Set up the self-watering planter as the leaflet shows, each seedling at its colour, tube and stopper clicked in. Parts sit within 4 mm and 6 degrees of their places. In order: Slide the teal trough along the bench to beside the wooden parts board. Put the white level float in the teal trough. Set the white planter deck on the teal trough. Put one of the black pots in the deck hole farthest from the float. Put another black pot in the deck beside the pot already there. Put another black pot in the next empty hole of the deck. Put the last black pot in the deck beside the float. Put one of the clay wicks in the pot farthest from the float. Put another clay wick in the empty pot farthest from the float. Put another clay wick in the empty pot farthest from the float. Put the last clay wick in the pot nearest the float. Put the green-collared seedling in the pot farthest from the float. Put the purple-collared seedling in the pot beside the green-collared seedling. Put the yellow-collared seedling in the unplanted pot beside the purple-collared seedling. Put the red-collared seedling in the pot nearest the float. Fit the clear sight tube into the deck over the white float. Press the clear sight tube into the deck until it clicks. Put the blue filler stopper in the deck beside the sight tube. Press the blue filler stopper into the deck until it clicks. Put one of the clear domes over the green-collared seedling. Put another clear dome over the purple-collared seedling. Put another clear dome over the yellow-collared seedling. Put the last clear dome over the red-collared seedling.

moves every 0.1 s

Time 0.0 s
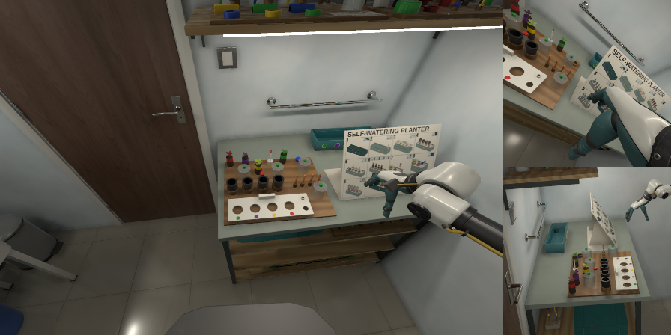C545 R599628346500600500495500600096t515488623i521606624m504606625r487607622l472604602e624573244 E498544

R499499500
R499498501
R502497503500501499500
R507494506501503499500
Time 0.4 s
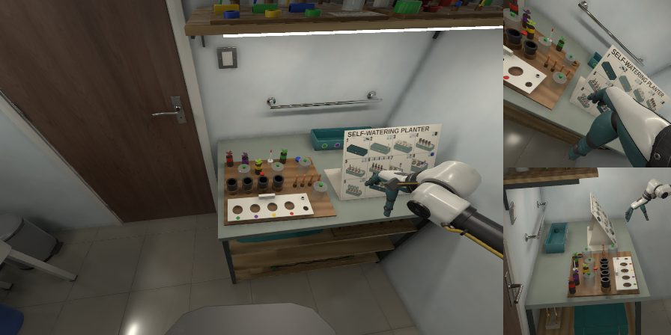C545 R600627346500600500496500600096t515488623i521606624m504606625r487607622l472604602e623575244 E498544

R512490509502505498500
R515487512502506498500
R514487514501507498500
R513487514501507499500
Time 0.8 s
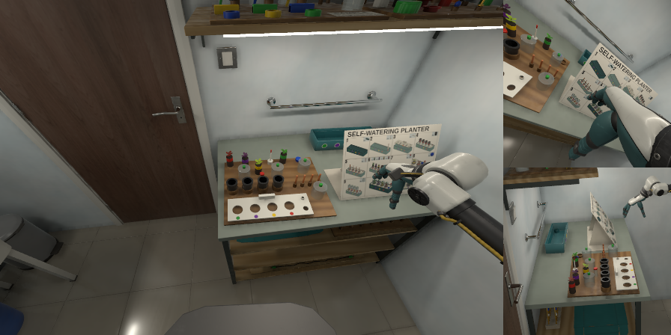C545 R606623351502600502503498600096t515488623i521606624m504606625r487607622l472604602e620583246 E498544

R508488514500507500500
R505488513499506501500
R499490512499504502500
R498491510499502501500
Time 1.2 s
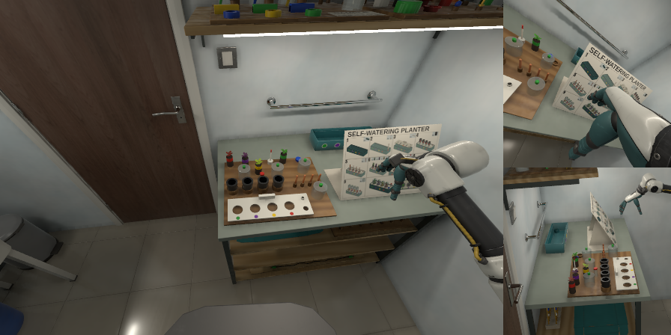C545 R608619356501600501511499599096t515488623i521606624m504606625r487607622l472604602e613595254 E498544

R496493507499501501500
hold
R498497501
hold
hold
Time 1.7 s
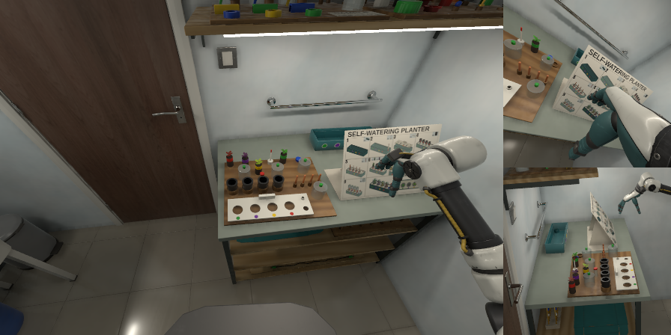C545 R607618357500600500512500599096t515488623i521606624m504606625r487607622l472604602e610598258 E498544

hold
hold
R498497499
hold
R498497499
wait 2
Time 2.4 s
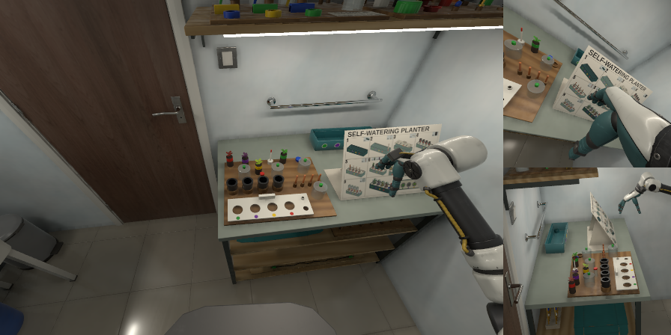C545 R607618357500600500512500599096t515488623i521606624m504606625r487607622l472604602e610598258 E498544

hold
R499502500e500503500
R499509500e501509500
R499519500e502517500
R499526500e503522498
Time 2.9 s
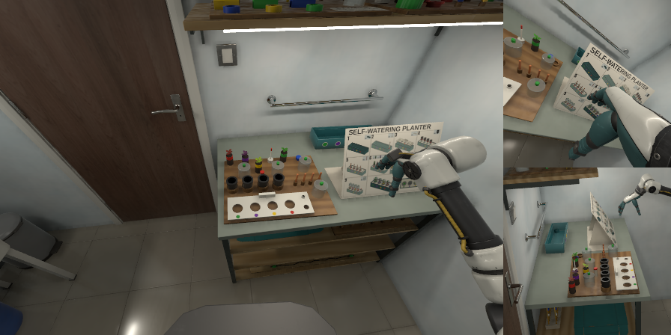C545 R607618357500600500512500599096t515488623i521606624m504606625r487607622l472604602e610598257 E498544

R499527500e504522498
R499524499500500500500e505519498
R498521499e506516498
R498517499e507513498
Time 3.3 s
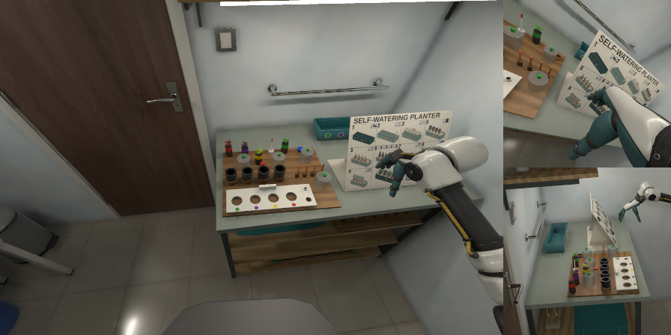C546 R607619354500600500512500599096t515488623i521606624m504606625r487607622l472604602e612596254 E498544

R499512500e509509498
R499504500e509502499
R499498500
hold
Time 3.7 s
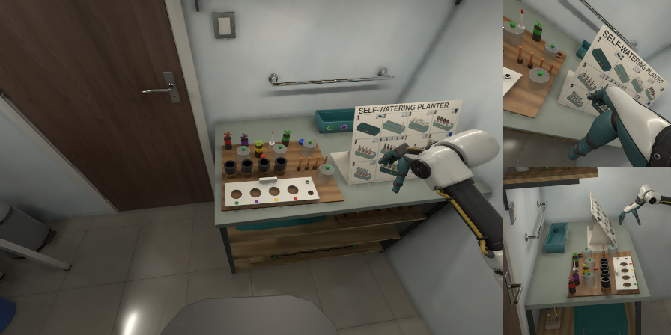C547 R607616353500600500512500599096t515488623i521606624m504606625r487607622l472604602e614592252 E498544

hold
hold
hold
E490500
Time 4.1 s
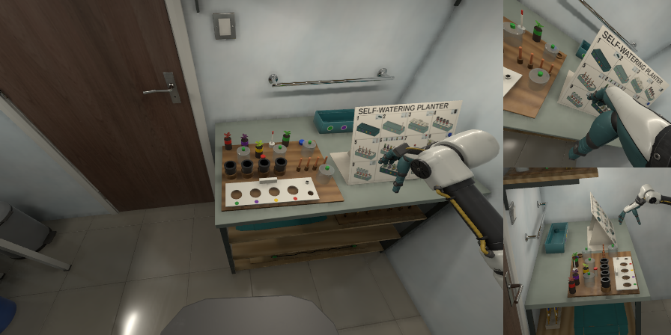C547 R607616353500600500512500599096t515488623i521606624m504606625r487607622l472604602e614592252 E498544

E465501
E434502
E411503
E409503
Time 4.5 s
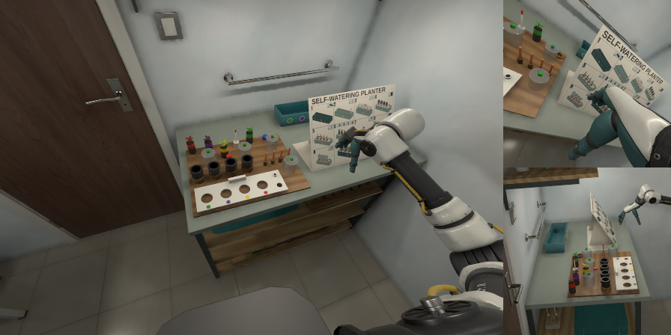C547 R573616376500600500487500599096t515488623i521606624m504606625r487607622l472604602e605592281 E483545

E430503
hold
hold
hold
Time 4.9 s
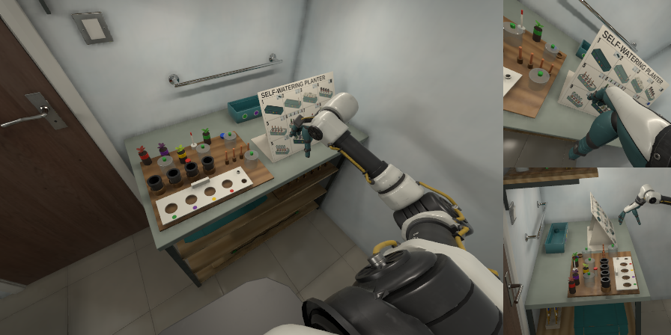C547 R545616387500600500468500595096t515488623i521606624m504606625r487607622l472604602e594592300 E472545

hold
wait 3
Rm500498500
Ri498500500m500481499r500489501l500498501
Ri496500500m500456485r500458494l502476507
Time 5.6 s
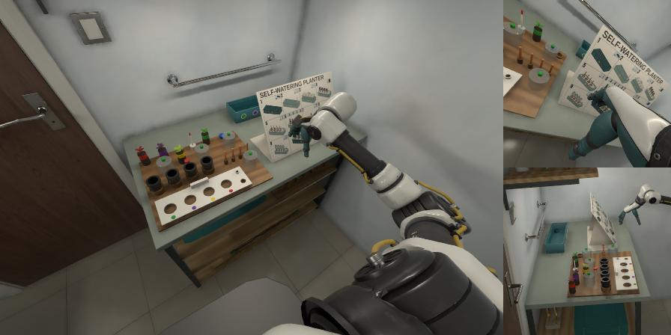C548 R544616388500600500468500595096t515488623i520606624m504594625r487600622l472602603e594592300 E472545

Ri495500500m502445462r502437467l506446496
Rm502459456r503449447l507439468
Ri498500500m502482469r502476456l505461455
Rr501496479l501489465
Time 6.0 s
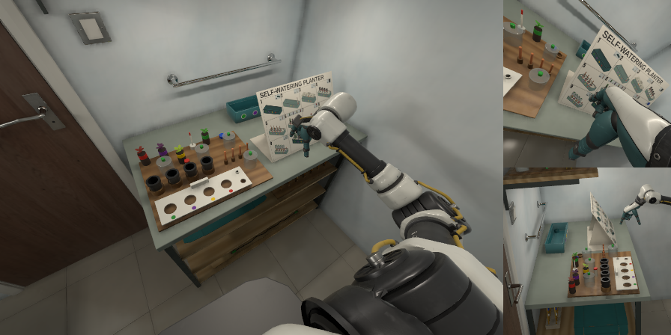C548 R544616388500600500468500595072t515488623i516605624m506544580r490539572l479538570e594592300 E472545

Rm500499493l500501483
Rt500501500i500499500r500501495
R494500499503500498500t500512501i500489501r500501496l501500497
R485503500507501496500t500514501i500488501
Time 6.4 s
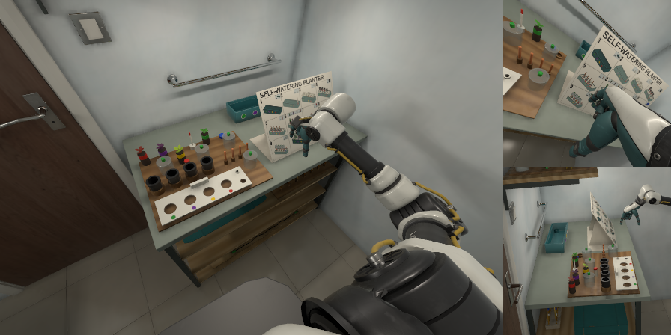C548 R543616388501600502468498595061t515495624i516598625m506544575r490540567l479539560e593593300 E472545

R474507502509501494500t500515501i500485501
R465510504509501494500t500513500i500486500
R460513506509501493500t500513500i500487500
R456515506510501493500t500513500i500488500
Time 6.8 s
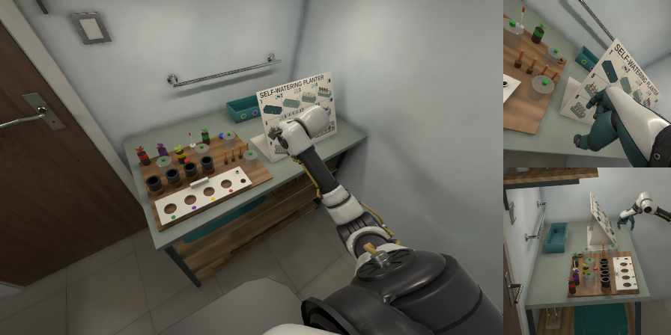C548 R530621390509599514469489594036t515511624i516581625m506544575r490540566l479539560e569614300 E472545

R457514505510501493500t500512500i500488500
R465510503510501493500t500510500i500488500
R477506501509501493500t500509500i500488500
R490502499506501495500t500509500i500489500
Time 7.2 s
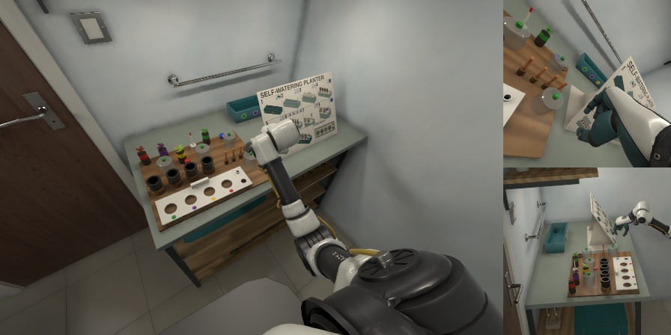C547 R519625392518595526469480593016t515524624i516567626m506543575r490540566l479539560e544624295 E472545

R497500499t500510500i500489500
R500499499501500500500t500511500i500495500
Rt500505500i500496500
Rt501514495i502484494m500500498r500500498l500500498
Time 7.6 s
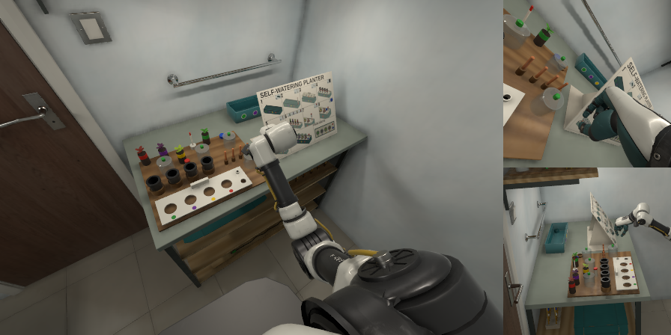C548 R518625392519594527469479593002t515534624i516558626m506543575r490540566l479539560e542625293 E472545

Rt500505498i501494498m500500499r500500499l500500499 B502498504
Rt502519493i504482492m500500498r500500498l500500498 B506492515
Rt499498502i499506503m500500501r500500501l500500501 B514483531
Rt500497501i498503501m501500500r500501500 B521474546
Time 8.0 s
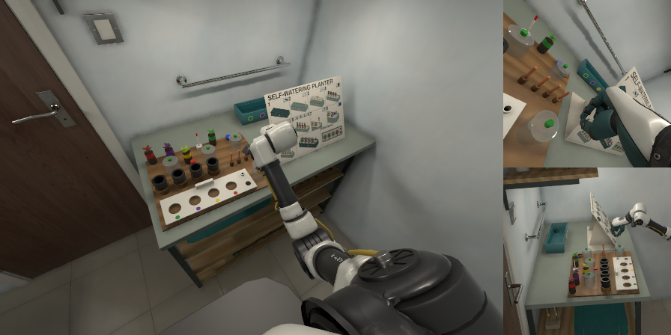C547 R519624393519594528469479593000t515540623i519553625m506543573r490540565l479539559e543625294 E472545

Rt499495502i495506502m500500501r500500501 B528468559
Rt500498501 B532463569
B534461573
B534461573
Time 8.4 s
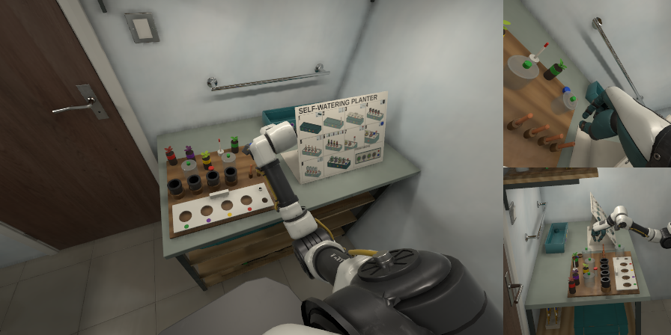C548 R518625392518594527469479593000t515537624i516557626m506543574r490540566l479539560e542625290 E472545

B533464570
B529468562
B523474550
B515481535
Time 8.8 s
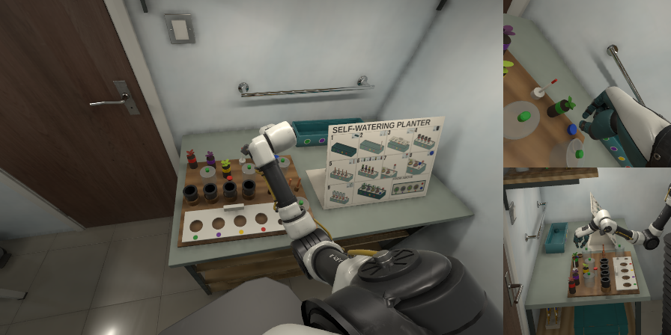C548 R518626391519595527469480593000t515537624i516557626m506543574r490540566l479539560e541625290 E472545

B507491517
hold
hold
hold
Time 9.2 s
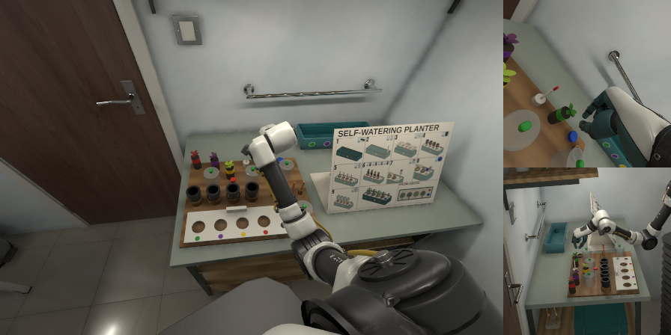C547 R518625392519594528469479593000t515537624i516557626m506543574r490540566l479539560e542626294 E472545

hold
hold
hold
hold
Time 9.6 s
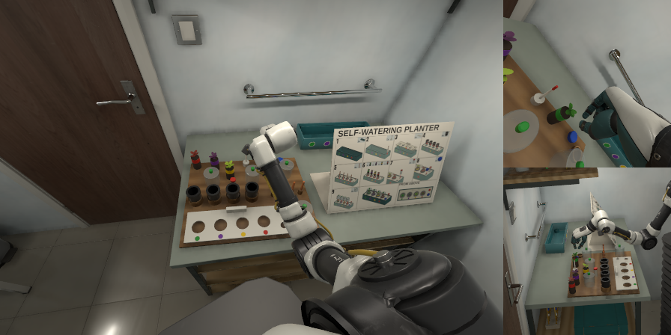C548 R518625392519594527469480593000t515537624i516557626m506543574r490540566l479539560e542625293 E472545

hold
hold
R500498499
hold
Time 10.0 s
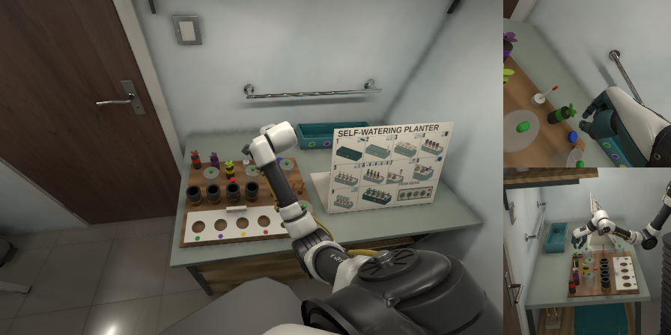C547 R519625392519594527469479593000t515537624i516557626m506543574r490540566l479539560e542625294 E472545

hold
hold
R507498506500501500500
R515498514500502500500
R527498525500503500500
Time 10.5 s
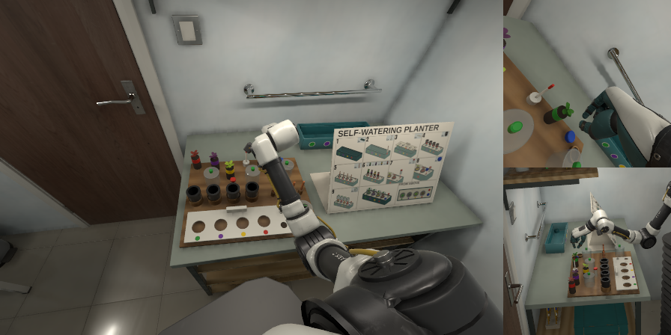C547 R521625395519594527470480593000t515537624i516557626m506543574r490540566l479539560e545624296 E472545

R535497533500504500500
R541497539501505500500
R542497540501505500500
R543497541501505500500
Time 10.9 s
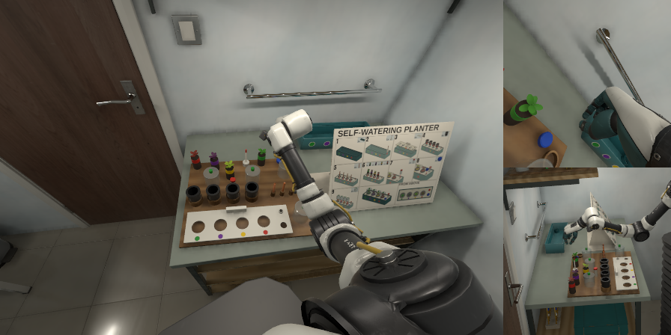C548 R536625409520595525475480595000t515537624i516557626m506543574r490540566l479539560e554616304 E472545

R543496541501505500500
R543497540501505500500
R542497540501505499500
R540500538501505499500
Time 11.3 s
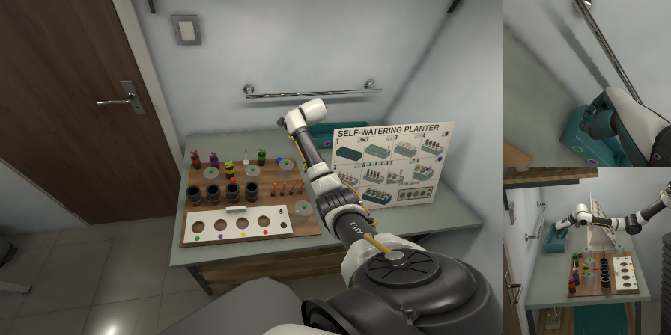C548 R553625426522595524482480596000t515537624i516557626m506543574r490540566l479539560e556606315 E472545

R536503535500504499500
R527507526500503500500
R518509517
R508508507
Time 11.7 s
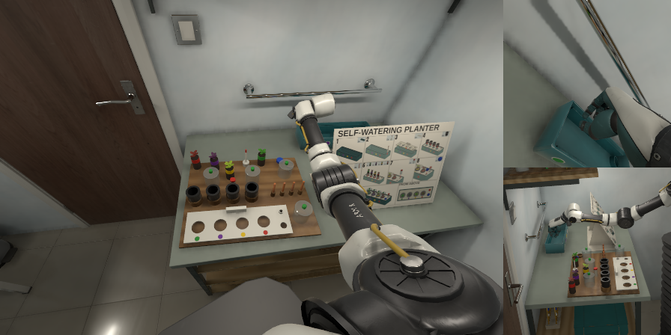C548 R565628437523595522486480597000t515537624i516557626m506543574r490540566l479539560e552595323 E472545

hold
hold
R499498498501500499500
hold
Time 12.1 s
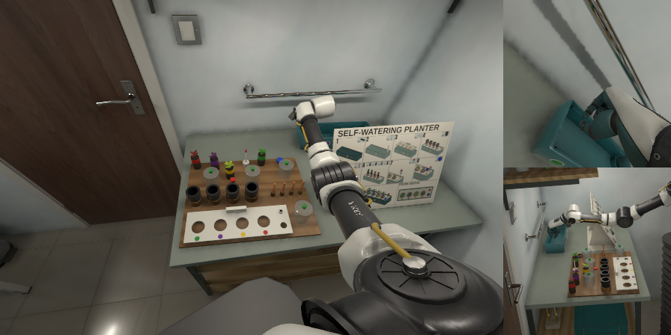C548 R565629438523595523486480597000t515537624i516557626m506543574r490540566l479539560e551594324 E472545

hold
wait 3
R499497497
hold
R500497497
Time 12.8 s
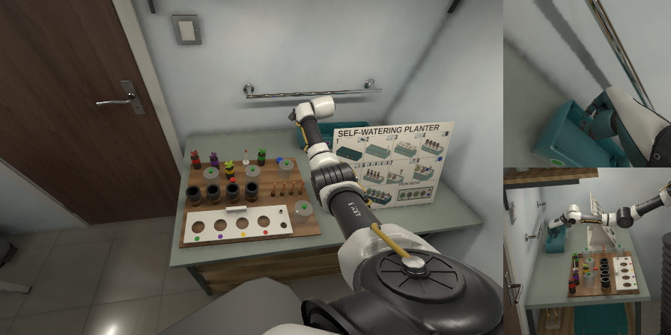C548 R565629438524594523486480597000t515537624i516557626m506543574r490540566l479539560e551595324 E472545

hold
R500497498
hold
R498500500
R495507505
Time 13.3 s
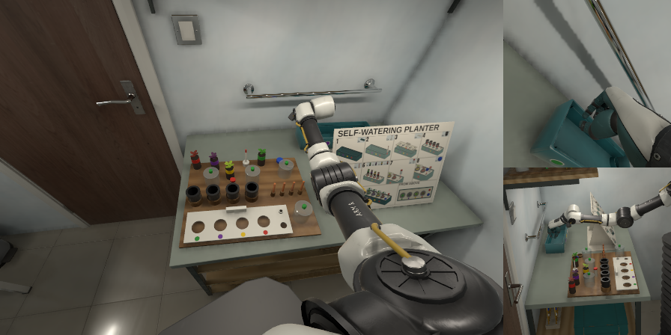C548 R565630438524594523486479597000t515537624i516557626m506543574r490540566l479539560e551594324 E472545

R492514507
R493520504
R495520500
R495513498
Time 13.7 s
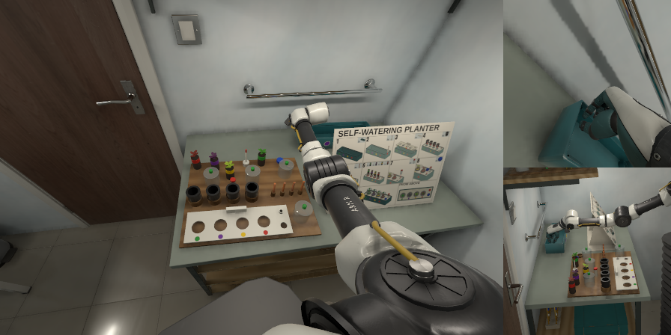C548 R563638440524594523486480597000t515537624i516557626m506543574r490540566l479539560e546591327 E472545

R494505497
R495500497
hold
hold
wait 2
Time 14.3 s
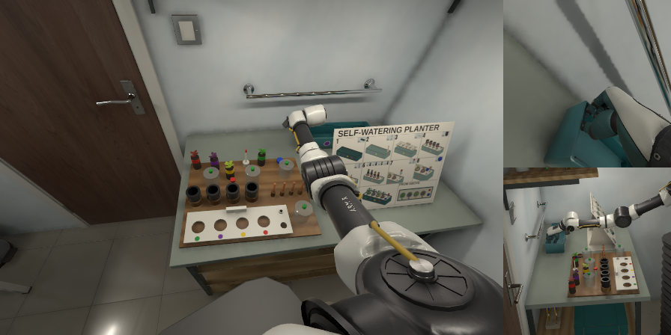C548 R562639441524594523486479597000t515537624i516557626m506543574r490540566l479539560e545591327 E472545

B500501500
B500503500
B500505500
B500507500
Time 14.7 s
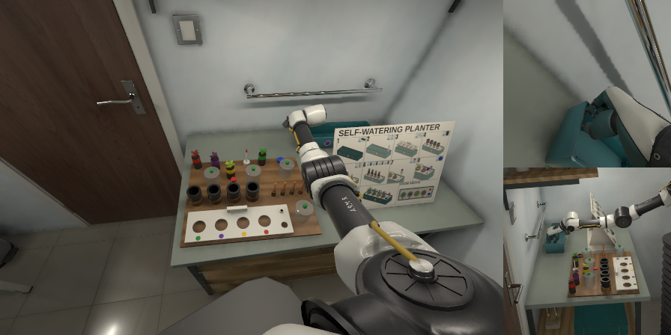C548 R562639440524594523486479597000t514537624i516558626m506544574r490540566l479539560e545591327 E472545

B500508500
Ri500499499 B501509500
Rt502499500 B501509501
Ri500497499 B501510501
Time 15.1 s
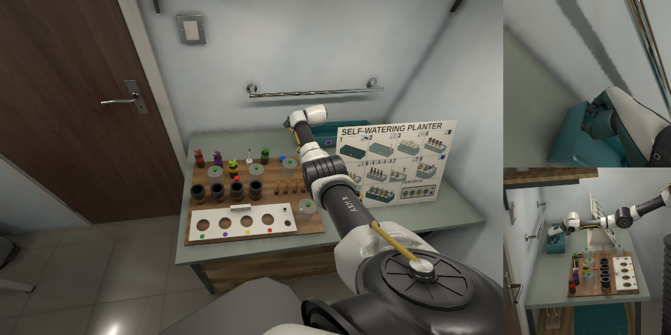C548 R562639440524594523486480597000t513537624i516558625m506544574r490540566l479539560e545591327 E472545

Ri501497499 B500511501
Rt503499500 B500511500
B500511500
Rt503499501i500498500 B500510500
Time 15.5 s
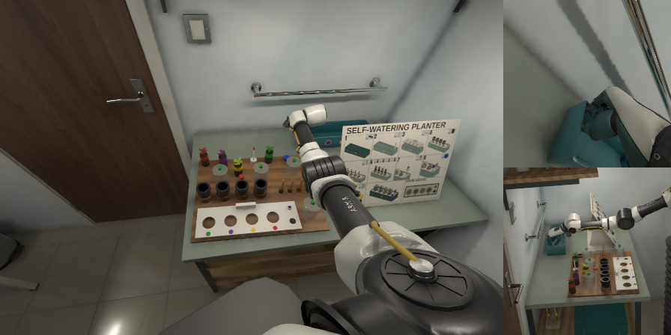C548 R562639441524594523486479597000t514537624i516557625m506544574r490540566l479539560e545591327 E472545

Rt502503499i500497499 B500509500
Rt502510497i501491497m500500498r500500498l500500498 B501508500
Rt503514495i503487495m500500497r500500497l501500497 B501507500
Rt503511497i502489496m500500497 B500506500
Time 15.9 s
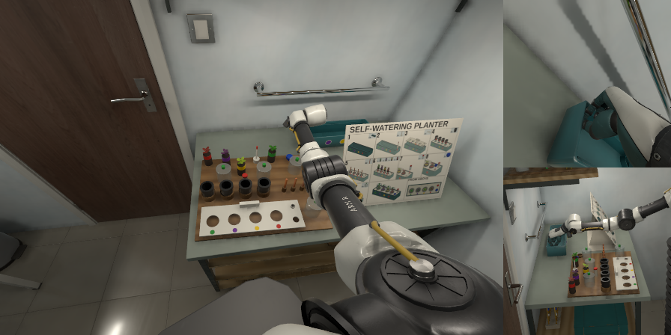C548 R562639441524594523486479597000t514543622i517553624m506544572r490540564l479539557e545591327 E472545

Ri501491497m500500497r500500497l501501497 B500504500
Rt502506498i501492497m500500497r500500497
Rt502502499i501495498m500500497l500500498 B500501500
Rt502500500i501497499m500500497r500500497l500500498 B500502500
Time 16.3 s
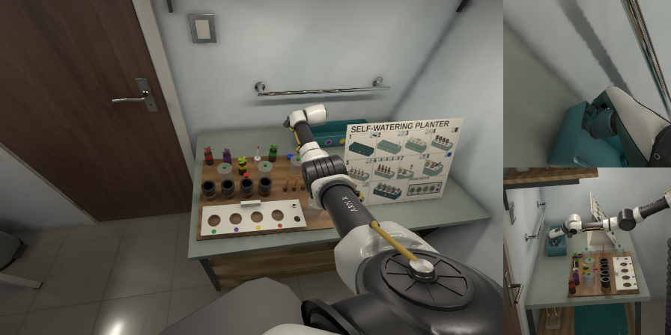C548 R562639441524594523486479597000t514542623i517553624m506544568r490540561l479540555e545591327 E472545

R497498497t502499501i500499500m500500497r500501498
Rt502499501i500500501l500501499 B500502500
Rt502498501m500500501r499501501l500500501 B502506500
Ri500500499m500500502l500500502 B505513500
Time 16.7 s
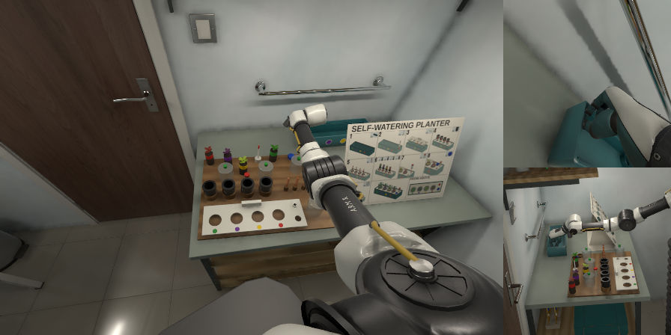C548 R562639441524594524486479597000t513541623i516555626m506544567r490541560l478540554e544591327 E472545

Rt502498500i500500499m500500503r500500503 B509522500
Rm500500503l501500502 B512532501
Rt502498501i500501501r500500502 B515541501
Rt502498501m500500502r500500502l500499502 B517547500
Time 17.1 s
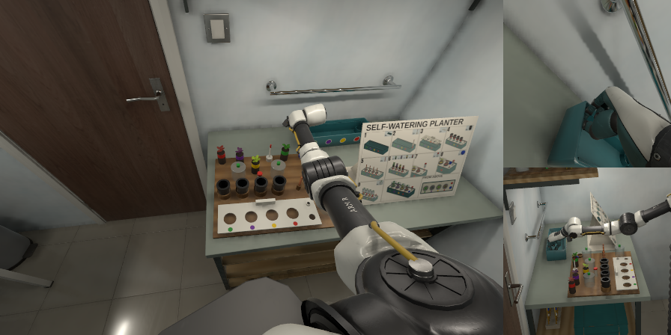C548 R561639440524594523486479597000t513541623i516555625m506544570r490541562l479540556e546591327 E472545

Rt502500500i500498499m500499500r499500500l500499500 B519553500
Ri500499499m500500499r500500499l500500499 B522558500
Rt502499500 B523563500
Rl501500500 B524565500
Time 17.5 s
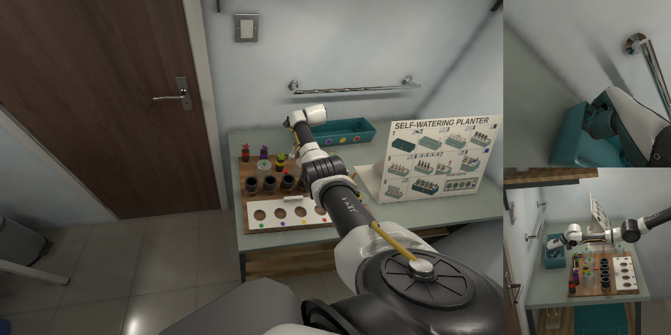C548 R562639440524594523486479597000t513541623i516554624m506544570r490541562l478540556e548591327 E472545

Rt502500500 B525568501
Rt503502500i501498499 B526569501
Ri501497499m500500498r500501498l500501499 B526569501
Rt503503499i501496499m500500497l500501498 B525568500
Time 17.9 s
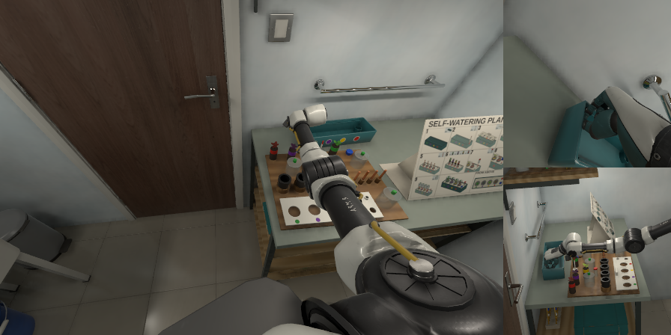C548 R562639441524594523486479597000t513541623i517554624m506544569r490541561l479540556e548591327 E472545

Ri500497499m500500497r500501497 B524564500
Rt502501500i500498500l500501498 B522560500
Rt502500501i500499500l500500499 B520556500
Rr500500501 B518549500
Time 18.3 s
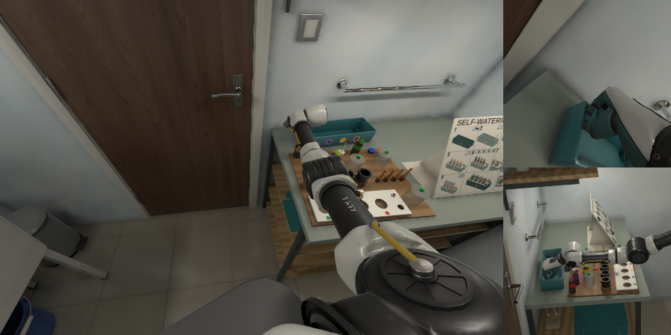C548 R563639441524594523486479597000t513541623i516554625m506544566r490542559l478541554e548591327 E472545

Rt502499500i500500499m500500501l501499501 B516543500
Ri500501500m500500502r500499502l501499502 B513535501
Rt503499500m500500503r500499502 B510527501
Rr500499502l500500502 B507518500
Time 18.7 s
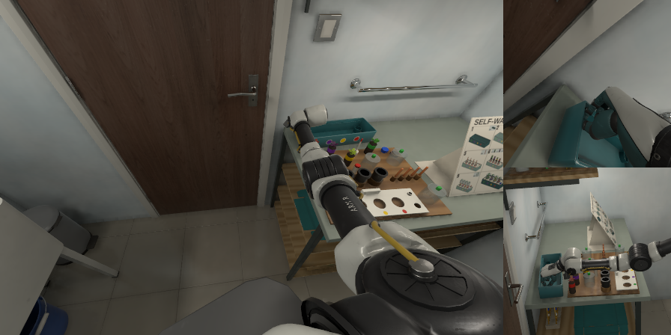C548 R563639441524594523486479597000t513541623i516554625m506544568r490541561l479540555e546591327 E472545

Rt502500501i500499500 B503509500
hold
Rt502499500i500499500
Ri500501500m500500501
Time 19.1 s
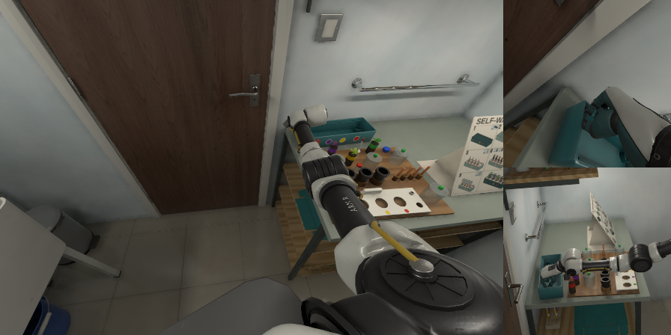C548 R562639441523594523486479597000t513540623i516554625m506544570r490540562l479540556e545591327 E472545

Rt502498500
Rr500500501l500500501
Rm500500501
Rt502501500i500498500
Rt502503500i500497499m500500499r500501499l501500499
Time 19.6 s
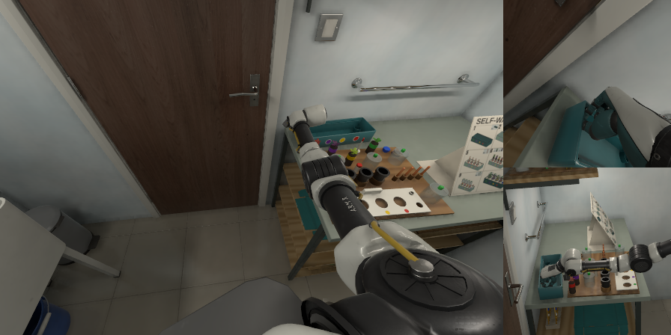C548 R562639441524594523486479597000t513540623i516554625m506544571r490540563l478540557e545591327 E472545

Rt502502500m500500497r500501498l500500498
Rt502501500i500499499
R499497498t502500500l500500499
R502495498t502499500i500501500m500499500
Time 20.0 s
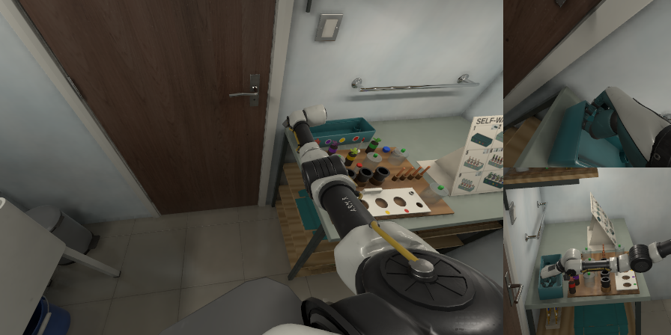C548 R562639441524594523486480597000t513540623i517554624m506544568r490541561l478540555e545591327 E472545

R505491498m500500501r500500501l501500501
R506482498m500500502
R504472498t500497501i499503501m500500502r499500502l500500502
R501469498t500497501m500500502r499500502
